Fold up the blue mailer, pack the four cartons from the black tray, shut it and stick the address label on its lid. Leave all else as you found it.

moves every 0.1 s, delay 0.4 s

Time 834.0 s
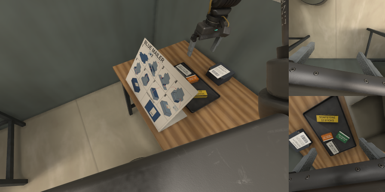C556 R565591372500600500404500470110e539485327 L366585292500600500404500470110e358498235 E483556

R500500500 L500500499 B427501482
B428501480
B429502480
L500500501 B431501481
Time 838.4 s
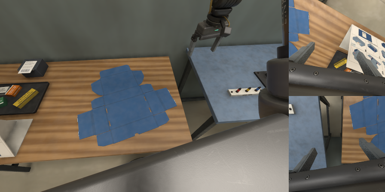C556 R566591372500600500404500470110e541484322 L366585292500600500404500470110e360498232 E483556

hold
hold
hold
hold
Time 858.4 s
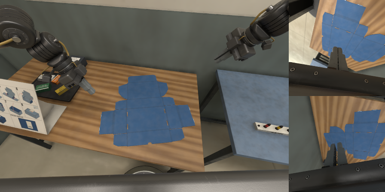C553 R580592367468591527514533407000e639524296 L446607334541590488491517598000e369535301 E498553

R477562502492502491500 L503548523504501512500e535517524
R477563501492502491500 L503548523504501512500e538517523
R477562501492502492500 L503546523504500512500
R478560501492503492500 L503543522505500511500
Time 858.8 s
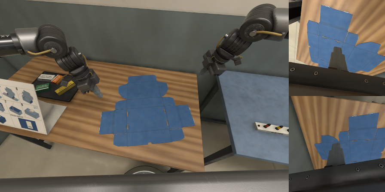C553 R571616367480596518513520403000e627531311 L447627343526596492490511599000e380542311 E498553

R481553501493502493500 L502538518504500510500
R484542501495502494500 L502531515504500508500
R491524500497501496500 L501518509502500505500
hold
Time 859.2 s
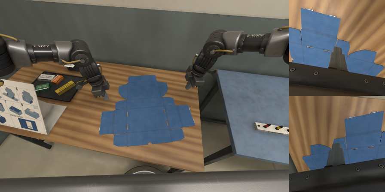C553 R562641368493600507512508401000e609542324 L448645352510599496490505599000e395549321 E498553

R500500499
R500499499 L500499499
hold
R499508501 L500508501
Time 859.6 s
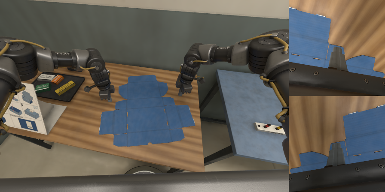C553 R557656368500600500510500401000e594554330 L449656357501600500490500599000e406556325 E498553

R498522501 L500522501
R498533500 L501533500
R497535501 L501536501
R497530501 L501530501501500501500
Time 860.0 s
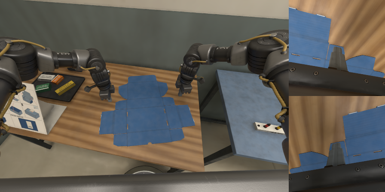C553 R556656369500600500510500401000e593554331 L449656357500600500490500599000e406557325 E498553

R499522500e492513500 L500522500
R500515499501500500500 L500514499
R500510500 L500510499
R500507500 L500507500
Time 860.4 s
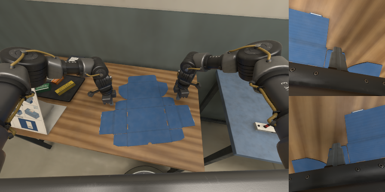C553 R556668369500600500510500401000e590562331 L449668358500600500490500599000e409564325 E498553

R500503500
hold
hold
R497501500 L504502501
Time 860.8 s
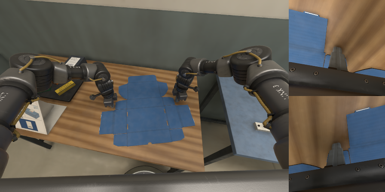C553 R555674369500600500510500401000e587566331 L449674358500600500490499599000e411569325 E498553

R495501500 L507502502e506498501
R492501500 L509502502e508499502
R493501500 L510501502500500499500e507500502
R494501500 L508501501e506501502
R495500500 L506500501
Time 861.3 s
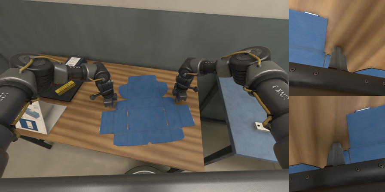C553 R555674369500600501510501401000e587567332 L449674358499600500490499599000e411569325 E498553

R496498500500500498500 L506498501500500502500
R496495500500500495500 L506496501500500505500
R495492500501500491500 L506492501499500509500
R494489500502499488500 L506489500499500512500
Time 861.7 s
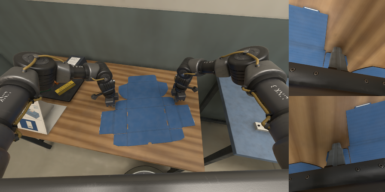C553 R554674369501600501510501401000e585567332 L451673358499600500490500599000e413569326 E498553

R493488499502499485500 L506487500499500515500
R493487499501500482500 L507487501499500517500
R491486499501500481500 L508486501498500518500
R490485499502500483500 L510485501498500517500e558497498
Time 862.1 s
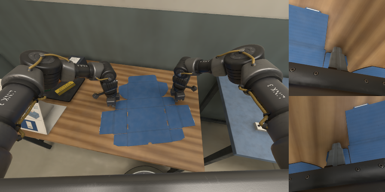C553 R554673369509600501510500400000e581566332 L451672358491600499489500599000e419568327 E498553

R488485499502500489500 L512484501499500511500e545493499
R490487499500500498500 L511487502500500503500e518489499
R501497501499499509500 L499498500501501491500e474487505
R514509502498499517500 L486510499502501483500
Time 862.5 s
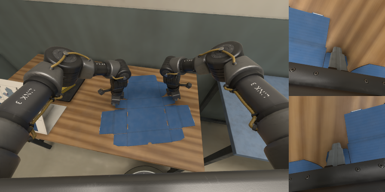C553 R553668369533594503510500400000e565565334 L452668358467594497489500599000e437567329 E498553

R518523503498500521500 L482523499502500479500e427506500
R509532501498500522500 L491531499502500478500e435517493
R498525500498500522500 L502525499502500478500e447516491
R492511499498500521500 L508510501503500479500e454506491
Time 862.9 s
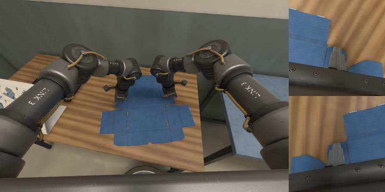C553 R550663368539592504511500401000e559563334 L454663358461592496490500599000e446563329 E498553

R491496499499500514500 L509496501502499486500
R492489498500500507500 L508489500
R492485499 L508486500500500498500
R492486499 L508485501
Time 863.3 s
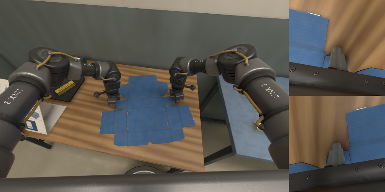C553 R555673369513599501511500401000e579567333 L450673358487599499490500600000e421567328 E498553

R490484499 L510484501
R487481499e496485503 L513481501
R481479499 L519479502
R477480498 L524480502500500499500
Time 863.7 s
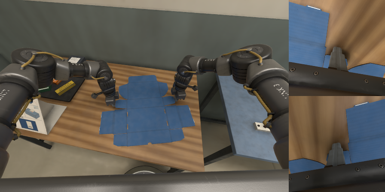C553 R553670369500600501510501401000e587565332 L452670358499600501489499599000e414566327 E498553

R470483497499500504500 L530483503500500496500
R465487496499500508500 L534487503500500492500
R462494496499500510500 L538495504501500489500
R460502496499500511500 L540503504501500488500e509507501
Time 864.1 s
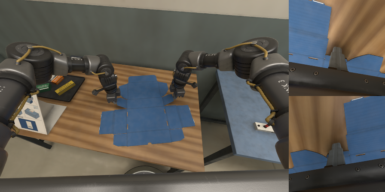C553 R549663368500600501510501401000e586560333 L457663359500600501489499599000e415561327 E498553

R461512496499500512500 L538512504501500488500e510513500
R466519497499500512500 L534518504501500489500e508520498
R476522498499500509500 L525523502501500491500
R482522498499500507500 L518522502501500494500
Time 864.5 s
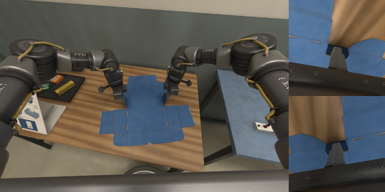C553 R536658367492600500510501401000e583558333 L469658360508600501489500599000e418560328 E498553

R489519499 L511518501501500496500
R493514499 L507514500
R497510499 L503510500
R498507500 L502507500
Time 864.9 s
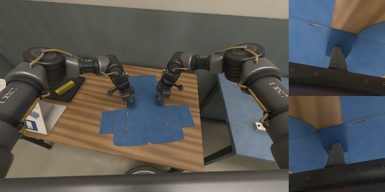C553 R522664366477597498510500401000e580566333 L482664361523597502489500599000e422567328 E498553

R499504500
hold
hold
R505485500500500498500 L497483499500500503540
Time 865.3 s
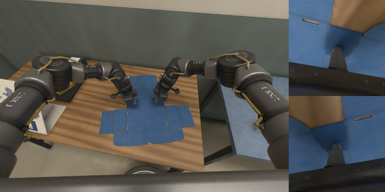C553 R519670365474597498510500401000e578571332 L486670362526596503489500599000e425572327 E498553

R509469497501500495500e507472505 L494465498500502506540
R511460486501500492500 L494457494501511508540
R511464469501500491500 L497465486501520509540
R507479454500500492500 L502480482502528508540
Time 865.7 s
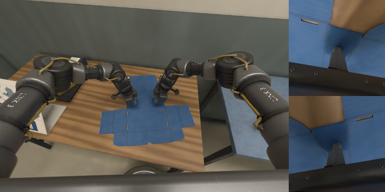C553 R519671365474597498510500401000e577572332 L486670362526597503489500599000e425573327 E498553

R503493445500500494500 L507493482502532507540e520481503
R500502440500500494500 L509501482502534506540e523486503
R500503438500500494500 L509503482502534506538
R499503438500500495500e490502502 L508504482502533506500
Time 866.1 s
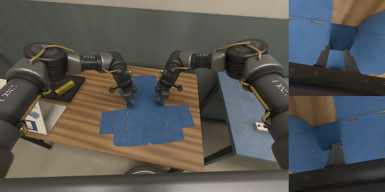C553 R523658360483599499510501401000e581560333 L484657359517599502503498600043e425561329 E498553

R499503437500500495500e482505502 L508504482502534506500
R499504439500500495500e476509502 L509507484502534505500
R499508441499500495500e470515501 L510511487502534504500
R497517446499500496500e467524499 L510518490501534503500
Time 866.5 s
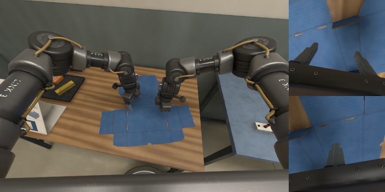C553 R523657337491600500510501400000e583560333 L487656352508600499546497589101e433555330 E498553

R495526451e467531496 L510521493500534502500
R494529459 L509523495500533501500e515517497
R495526470 L509523497500530501500e512525497
R497521483500500500500 L505521498500519501500e506525497
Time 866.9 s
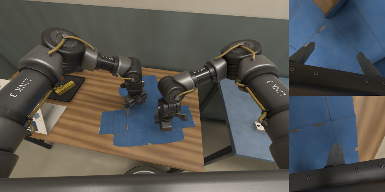C553 R523659313498600501510501400000e575563334 L490659346501600500581500558110e442553330 E498553

R499517493 L502517499500508500500e503519498
R500512499 L500512500e498511498
R500508500 L500509500
R500504500 L500509500
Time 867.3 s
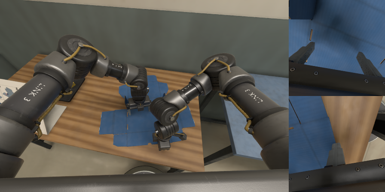C553 R522669297500600500510500400000e565575332 L494668344498600500599502517110e450559329 E498553

L500511500
L500512500
hold
hold
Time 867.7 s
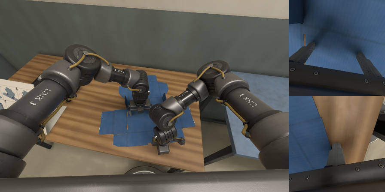C553 R521674295500600500510500400000e564580330 L495673343499600500600501510110e450565328 E498553

R499502503
R499502505
R499502508
R498502510
R499502509
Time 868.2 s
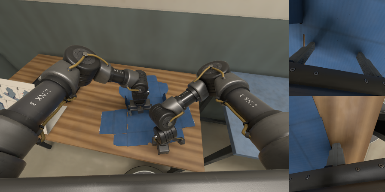C553 R521674296500600501510501400000e564580331 L495673344500600501600500510109e450565329 E498553

R499501506
R499499506500500500500
R499496506498500500500
R500492506495501500500
